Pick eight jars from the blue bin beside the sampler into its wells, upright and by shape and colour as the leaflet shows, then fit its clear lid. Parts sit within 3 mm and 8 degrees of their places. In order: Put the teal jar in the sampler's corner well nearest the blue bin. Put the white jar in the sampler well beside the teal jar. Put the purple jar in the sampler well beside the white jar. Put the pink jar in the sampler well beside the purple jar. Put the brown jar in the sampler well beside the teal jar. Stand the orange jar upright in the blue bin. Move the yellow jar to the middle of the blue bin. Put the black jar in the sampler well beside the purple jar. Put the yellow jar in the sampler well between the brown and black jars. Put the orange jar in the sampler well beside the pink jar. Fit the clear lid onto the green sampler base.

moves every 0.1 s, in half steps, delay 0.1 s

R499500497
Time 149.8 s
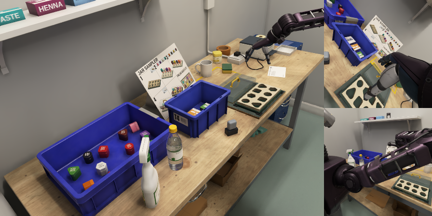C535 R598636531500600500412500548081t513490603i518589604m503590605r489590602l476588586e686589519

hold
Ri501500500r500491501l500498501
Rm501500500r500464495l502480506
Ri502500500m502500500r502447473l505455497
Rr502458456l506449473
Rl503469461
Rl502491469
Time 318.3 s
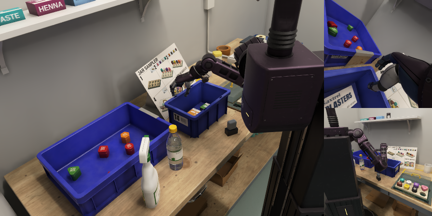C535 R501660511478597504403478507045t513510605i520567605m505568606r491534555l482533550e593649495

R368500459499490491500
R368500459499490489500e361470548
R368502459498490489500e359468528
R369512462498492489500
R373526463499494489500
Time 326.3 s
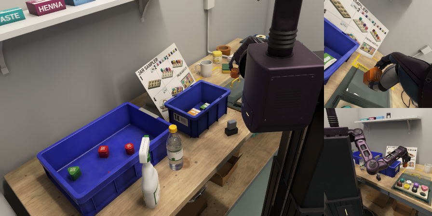C535 R583659556490599512441484579036t512512604i520561606m505561605r492536547l482535543e623637473

R630512527491546495500
R632518528489548494500
R631528525489550494500t500519496m500490497r500501500
R624542525491550495500
R611566523492552497500
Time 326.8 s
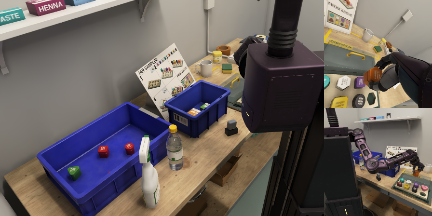C535 R618663565497600505479494598036t512512604i520561606m505561605r492536547l482535543e625634474

R587592517492554497500
R558600509494548498500
R527586503499534497500
R509558499499520497500t503520497
R499526497
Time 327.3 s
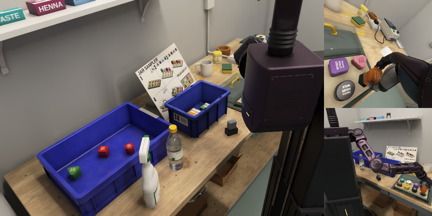C535 R639685569498600500521500598036t511512604i520560606m505561605r492536547l482535543e619637481

R497506497501502498500
hold
R499498497
hold
hold
hold
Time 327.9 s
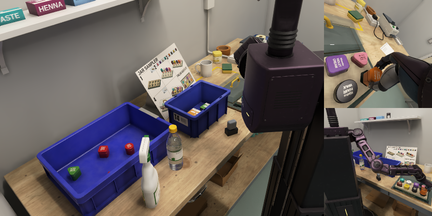C535 R639688569499600500524501597036t512512605i520560606m505561605r492536547l482535543e618638481

hold
hold
R495498496
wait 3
R498500499
R497504501502500501500
R495508503
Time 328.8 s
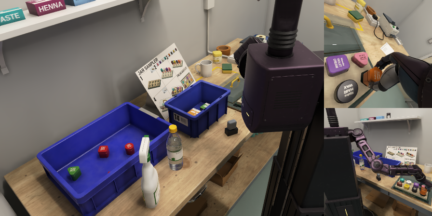C535 R639689569499600500524500597036t512512605i520560606m505561605r492536547l482535543e618639481

R495508503501502503500
R496508501501502503500
R498508499
R499508497
R499510497
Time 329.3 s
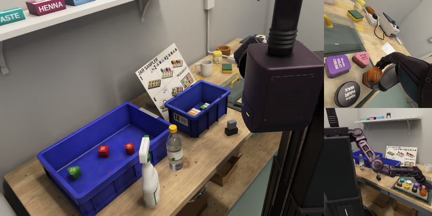C535 R638692570498600501525500597036t512512605i520560606m505561605r492536547l482535543e617639482

R497510497
R496508499
R497508497
R497510497
R499510497
